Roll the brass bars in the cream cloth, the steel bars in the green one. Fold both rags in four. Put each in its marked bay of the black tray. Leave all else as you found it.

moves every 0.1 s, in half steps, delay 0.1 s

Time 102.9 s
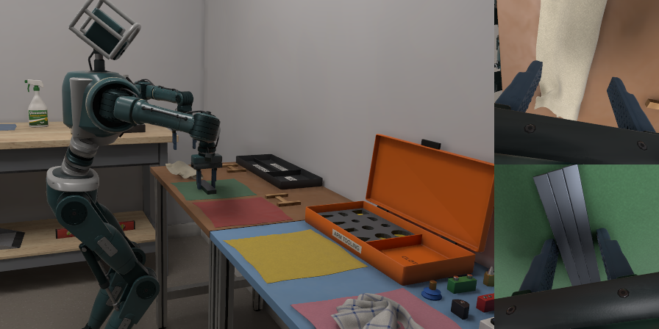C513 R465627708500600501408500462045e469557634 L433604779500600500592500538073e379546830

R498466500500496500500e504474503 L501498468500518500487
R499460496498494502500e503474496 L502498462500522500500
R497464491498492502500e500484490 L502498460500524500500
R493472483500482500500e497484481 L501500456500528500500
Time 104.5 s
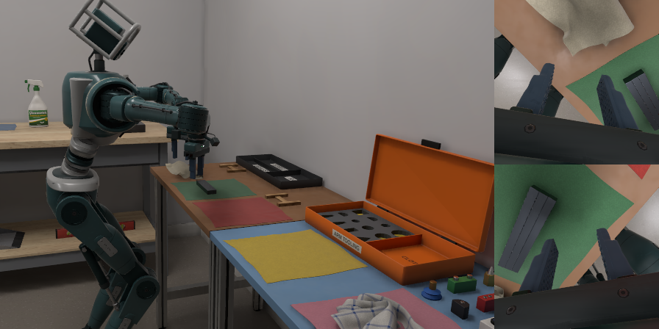C513 R456611688499600500469500405045e461546613 L434608741500600500586500450047e407547810

R488502484500466500500 L495510467500532500500
R486504484500464500500 L495510467500532500500
R486504484500464498500 L495510467500532500500
R488504484500464498500 L495510469500532500500
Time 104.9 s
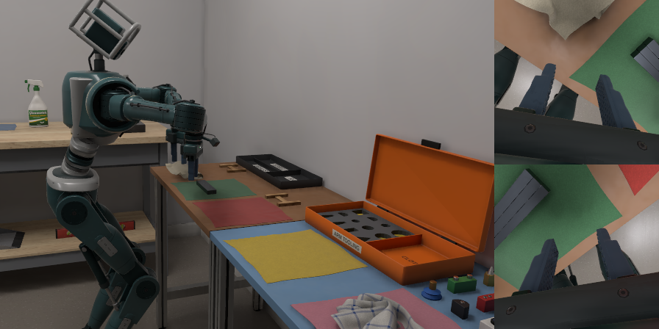C513 R454612684500600500496500400045e459546610 L433610734500600500571500430047e411549804

R488502484500464500500 L495508469500532500500
R488502484500464500500 L495508467500532500500
R488504484500466500500 L495510467500532500497
R488504484500466500500 L493510466500534500497
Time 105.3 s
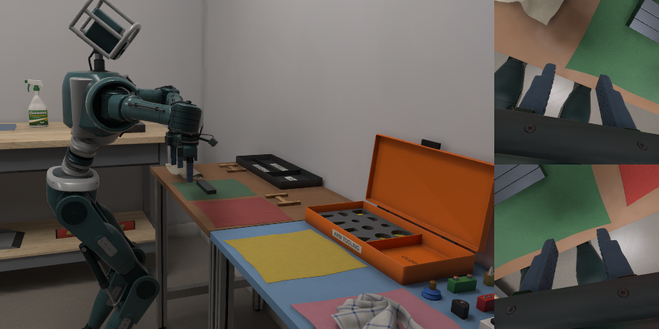C513 R451613681500600500523500403045e457546606 L432612727500600500551500414044e415550798

R488502486500468500500 L495508471500530500500
R493502491500480500500 L497506483498518500500
hold
L500500500500500500500
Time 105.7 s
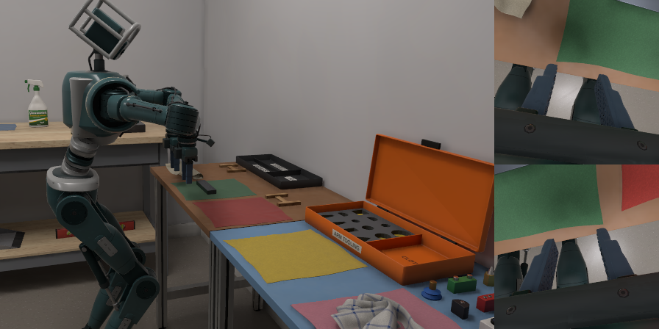C513 R450613679500600500539501408045e455546604 L431613723500600500538500407044e417551795

hold
R498502498 L500502498
R499522496 L501522496
R497542493 L501542492
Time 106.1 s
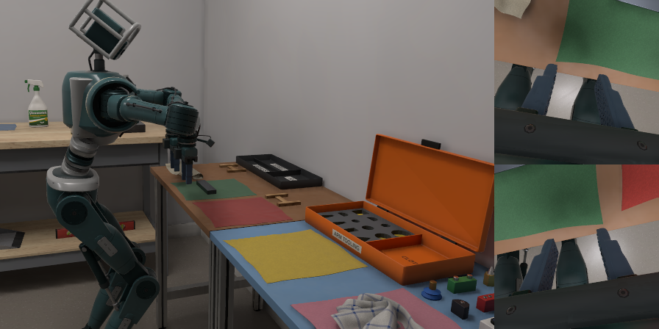C513 R449615678500600500538500408045e455547604 L432615722500600500538500408044e417552795

R499544494 L501544492
R499540496 L501540496
R498536500 L500536498
R500530500 L500530500
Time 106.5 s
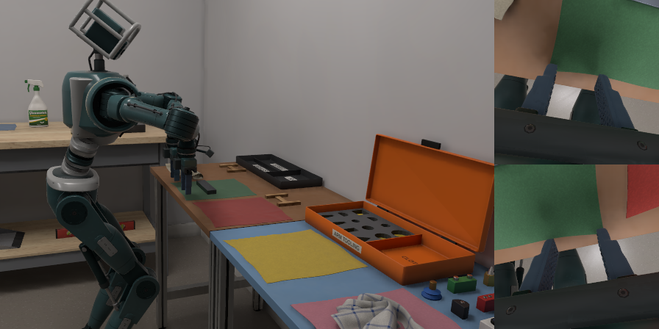C513 R449623677499600500538500408045e455550604 L432623721500600500538500408044e417556793

R500518500498500500500 L500518500
hold
hold
hold
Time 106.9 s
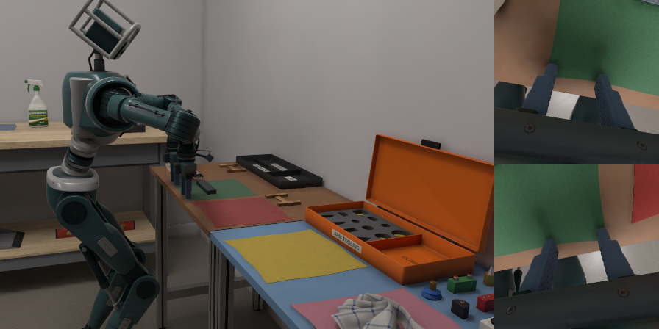C513 R449627677500600499538500408045e455552605 L432627721500600500538500408044e417558793

R500502500 L500500500
R500504500 L500504500
R500506500 L500508500
R500506500 L500508500
R500508500 L500506500
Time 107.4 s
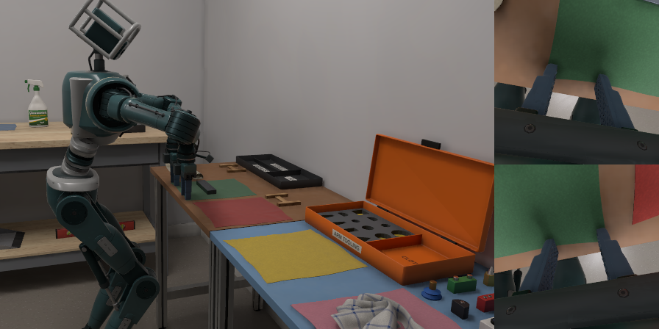C513 R449628677500600499538500408045e455552605 L432628721500600500538500408044e417559792

R500508500 L500506500
R500508500 L500508500
L500510500
hold
L500508500
R500508500502500500495 L500508500500500500497
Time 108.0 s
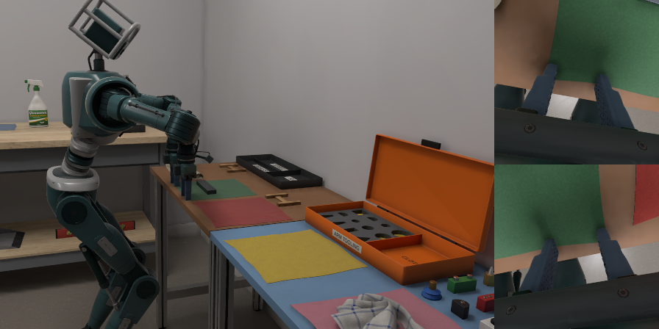C513 R449628677500600499538499408045e456553606 L432628721500600500538500408044e417559792

R500506500 L500506500
R498506502500500502497 L500506500500500500496
L500506498
R500506502502500502497 L500506498500498500497
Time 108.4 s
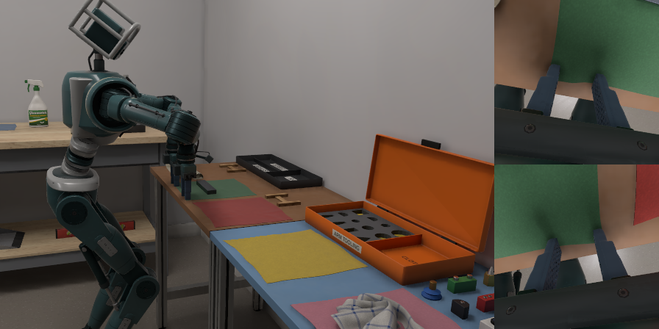C513 R449628678500600499538499408038e456553606 L432628721500600500538500408038e417559792

R500506502 L500508498
R498506502500500500497 L500506498500500500497
hold
R497506504502500502496 L502508498500500502496
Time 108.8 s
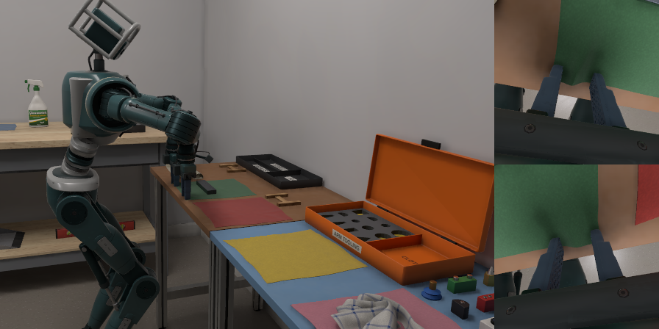C513 R449628678501600499538499408032e456553606 L432628720500600500539500408032e417559792

hold
R500508502500500502497 L500506498500500500497
R497508504
R497506504502500500497 L500508500500500500497
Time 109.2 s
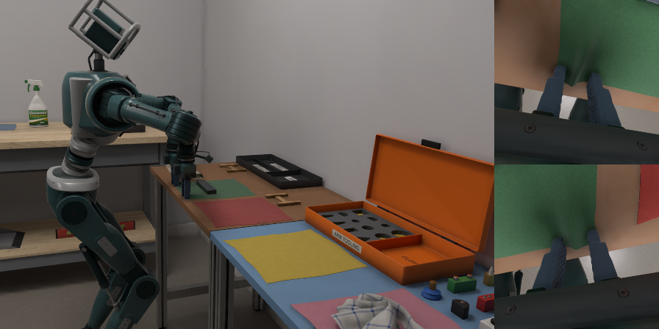C513 R449628679500600499538499407026e456553607 L432628720500600500539500408026e417560791

L500508498
R500506502500500502497 L500508498500500500497
R498508502500500502500 L502506498
R498508502500500500496 L502508498500500502496
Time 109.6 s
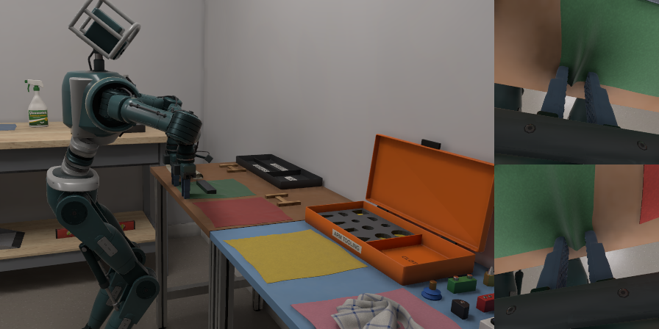C513 R449628679500600499538499408020e457553607 L432628719500600500539500408020e418560791

R498506502
R500506502502500502497 L500506500500500500497
L500506498
R498508502500500502497 L500508498500500500497
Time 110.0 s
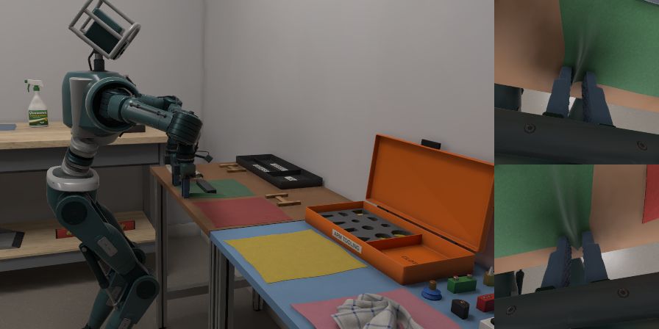C513 R448628680500600500538500408014e457553607 L433628719500600500539500408014e418560790

hold
R498506502500500500497 L500508500500500500497
L500508498
R500508502500500502497 L500506498500500500497
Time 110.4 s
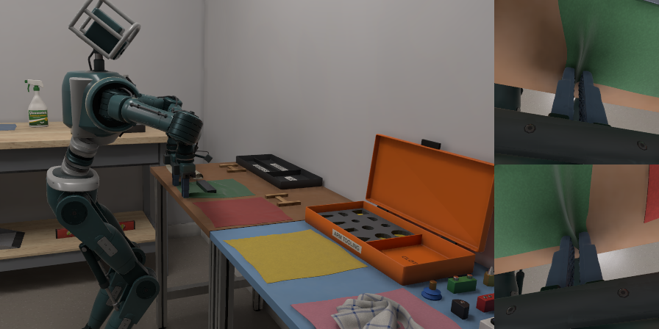C513 R448628680501600500538499408008e457553608 L433628718500600500539500408007e418560790

L500506498
R500508500500500502504 L502508498500500500504
R498506502
R498506502500500500495 L500508498500500502495
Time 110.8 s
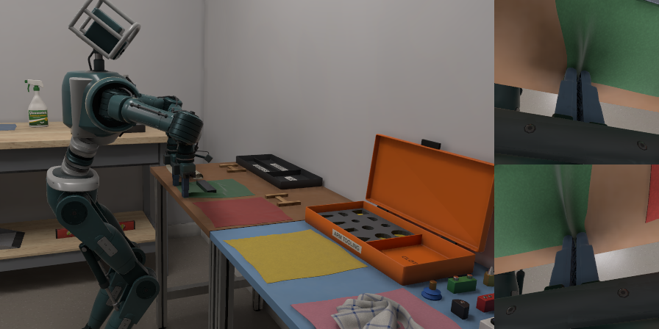C513 R448628680500600500538500407003e458554608 L433628718500600500539500408003e418560790

R498508502
L500506498500500500500
hold
R500506502
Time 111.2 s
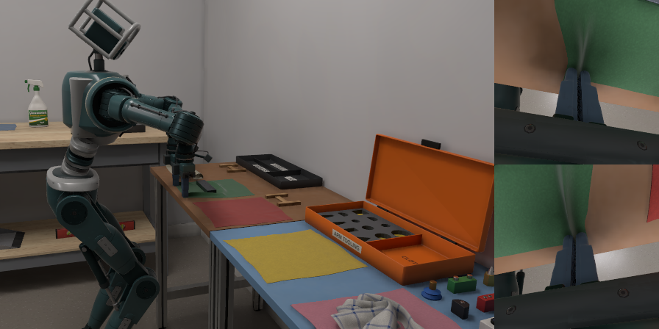C513 R448628681501600499538499408002e458554609 L433628718500600500538500408002e418560789

L502508500
hold
hold
R506490501 L506490501
R513474504502500502500 L512474504
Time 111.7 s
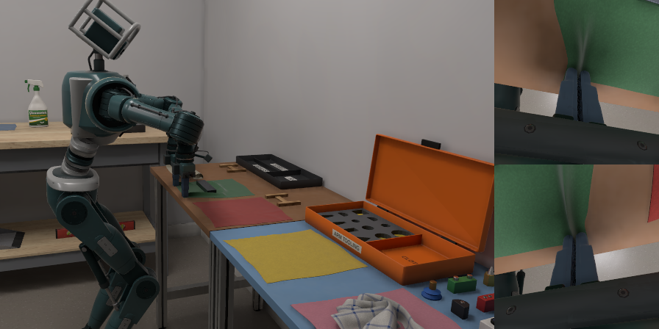C513 R448628681501600499538499408002e458554609 L433628718500600500538500408002e418560789

R519462507 L517462507
R519462509500498502500 L517462509500500502500
R522468512499498504500 L521466509499500504500
R527472510497500506500 L525470510497500506500
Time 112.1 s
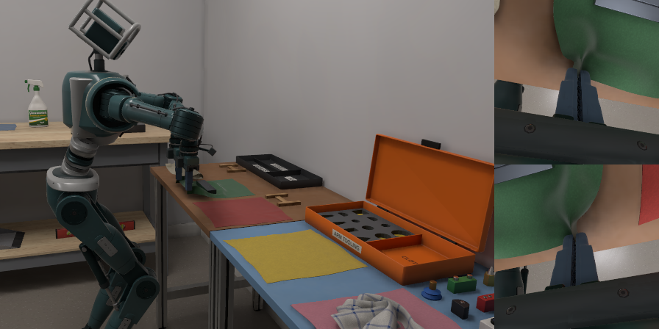C513 R452620683499600500539501408002e458550609 L437620719499600500538500408002e419555791

R529472511497500508500 L529472511497500508500
R530476513497500508500 L530474513497500508500
R532484513496500510500 L532480513497500508500
R536490514496500510500 L534488514496498510500
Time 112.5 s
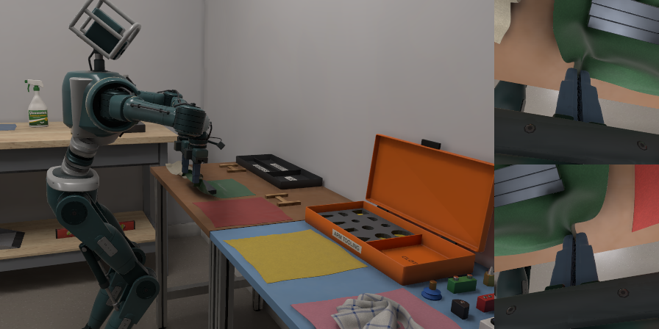C513 R458614685493600498539501408002e461548613 L443614722494600497538500408002e418553792

R536490514496500512500 L536492514496500512500
R536492514494500511500 L534494514494500511500
R534500516494500513500 L532500513494500513500
R532508515493500515500 L534506516493500515500
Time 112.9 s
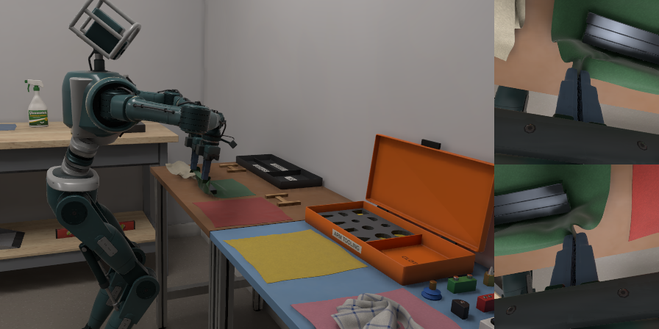C513 R466612689484598494538500408002e464548619 L451613725485599493539500408002e419554790

R532514513493500517500e518502541 L534512514493500517500
R533516511493500517500 L530514513493500517500
R531520511493500517500 L529520511493500517500
R525528510493500517500 L527526510493500517500
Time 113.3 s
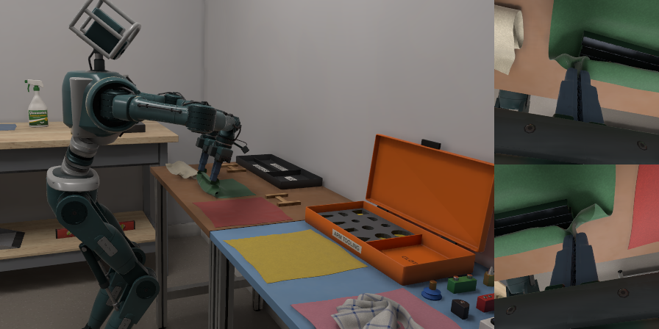C513 R473615692470595488538501408002e468549628 L458615728471595488539500408002e421557785

R519528507494500513500 L521528507496500513500
R515524505497500508500 L513524506497500508500
R510522504497500506500 L509522506497500506500
R506520503 L508520503
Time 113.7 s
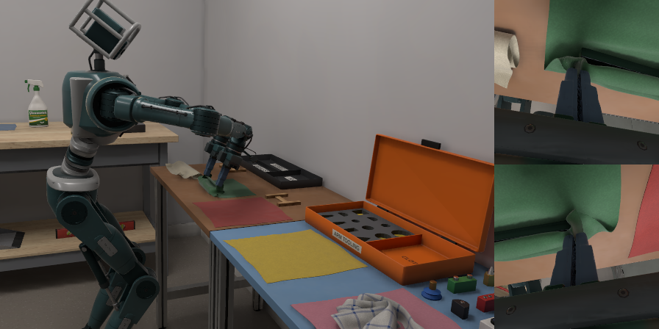C513 R477621693461591485538501408002e469553635 L462621730462591484538500408002e422561779

R504512503 L504512503
hold
hold
R504502499500500500510 L502502500500500502510
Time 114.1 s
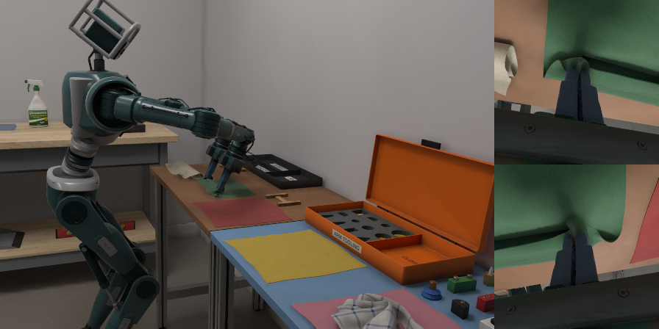C513 R478623694461591484538500408002e469554636 L463623730462591484539500408002e422562779

R506500499500500500517 L504502503500500502517
R508500499 L505502505
R508498499500500500514 L505500505500500500513
R510500502500500498500 L507500505502500498500
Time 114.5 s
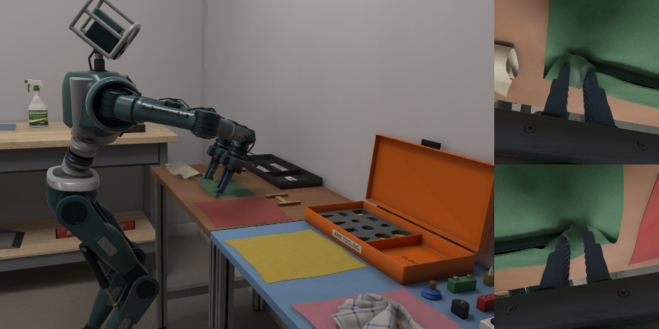C513 R479623693461591484538500408023e469554636 L463623731461590483539500408023e422562778

R514500502503500494505 L511500508503500494506
R518500503503500492500 L516500511503500492500
R522498504504500490507 L520498513504500490506
R525494506504500487500 L522494514506500487500e503484507
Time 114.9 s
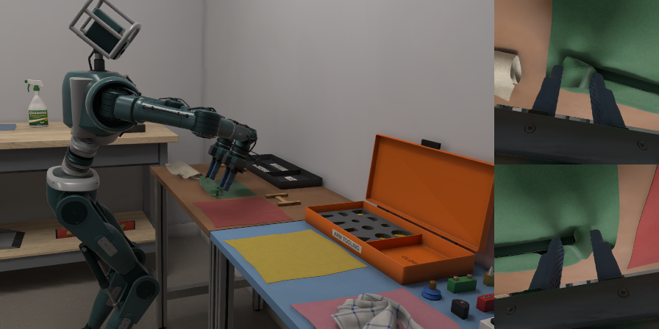C513 R483623694465592486538500408036e470554636 L466623733465592485539500408036e422561778

R527488506507500483506 L524488514507500483507e502476514
R531482507509500479500 L528482515507500479500
R537476510510500475500 L532476517510500475500
R545472511510500475500e500474490 L539472521510500475500
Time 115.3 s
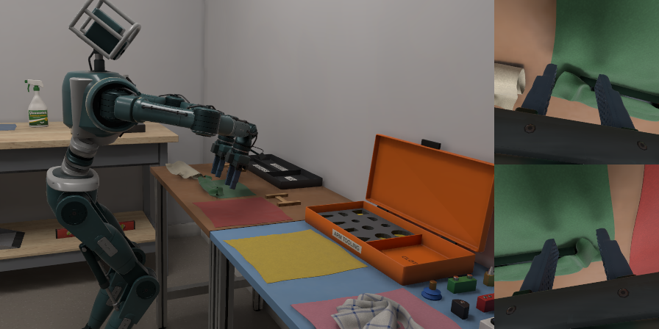C513 R489620695478597491538500408044e469551633 L472620736478597491538500408044e422555782

R550468514510500475500 L547468524510500475500
R554466515510500477500 L551466524510500477500
R550468516509500481500 L547468522509500481500
R531480509504500488500 L530480513504500488500
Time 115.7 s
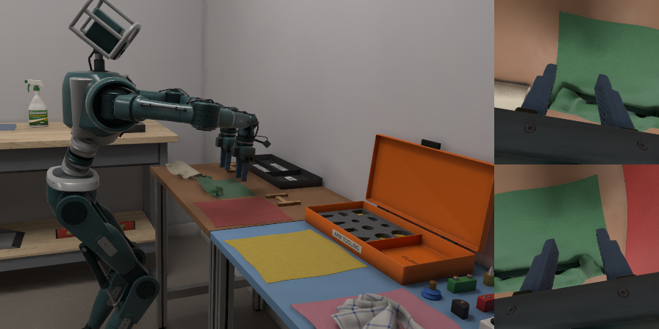C513 R501613699496600499539500408044e469546633 L482613741496600499539501408044e423550782

R510494504501500494500
L502500500500500498500
hold
hold
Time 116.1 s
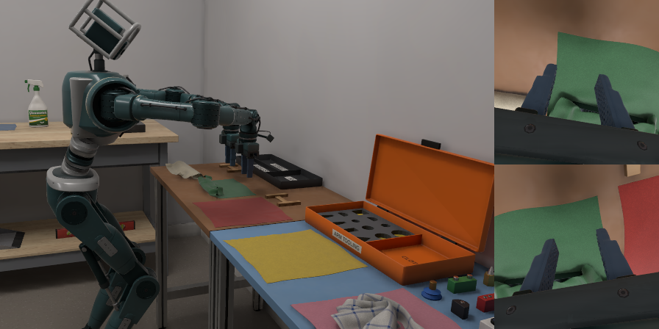C513 R503611700500600500539500408044e469546633 L485611742500600500538500408044e423549782

hold
R464504494 L468502483
R429506486 L439506464
R416506482 L430508456e492498523
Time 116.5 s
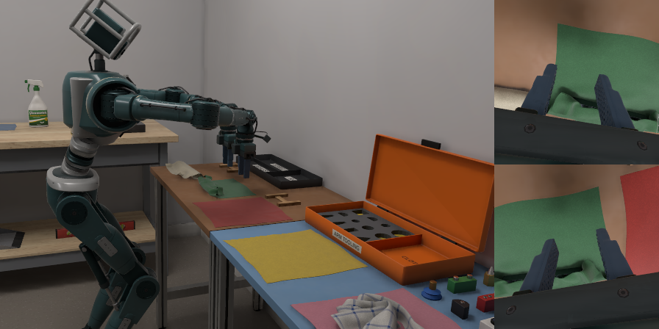C513 R495612698500600500539500408044e468546628 L478612738500600500538500408044e421550786

R421508485 L434508459
R427512486500500502500e489496470 L437510461
R436514485 L444514469
R449516488 L456518475
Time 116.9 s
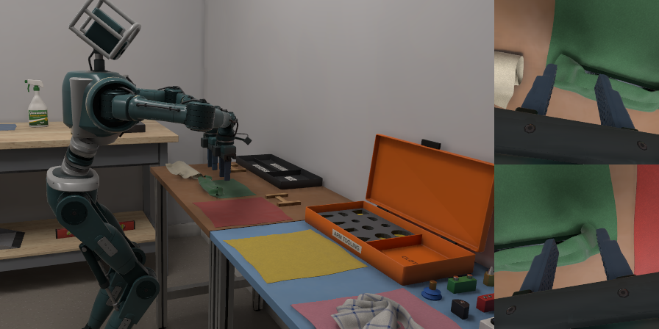C513 R479614695500600500539500408044e465546621 L465614730500600500539500408044e420550789

R463522488 L466522482
R477524492 L479526491
R488524496 L491526494
R496524497 L496524497
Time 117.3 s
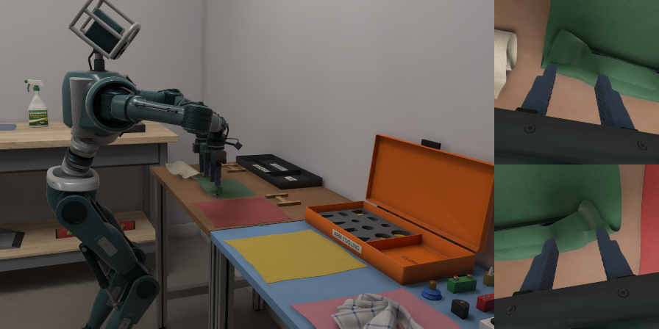C513 R473619693500600500538500408044e464549620 L460619727500600500539500408044e420553789

R500524500 L498522500
R498516500 L498514500
L500504500
hold
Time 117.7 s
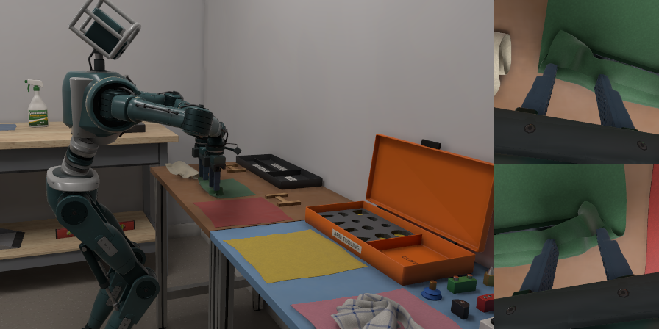C513 R473623693500600500539500408044e464550620 L459622727499600500539500408044e420555788

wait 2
R502500500 L500502500
hold
R500502500
L500502500
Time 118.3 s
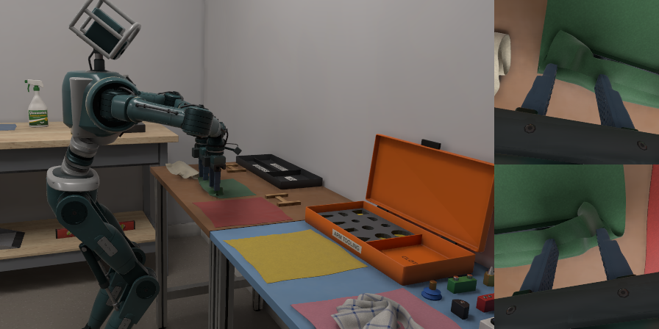C513 R473623693500600500539500408044e464550620 L459623727499600500539500408044e420555788

R500502500
R502502502 L504502501
R508504503 L508502503
R512504504 L512502504
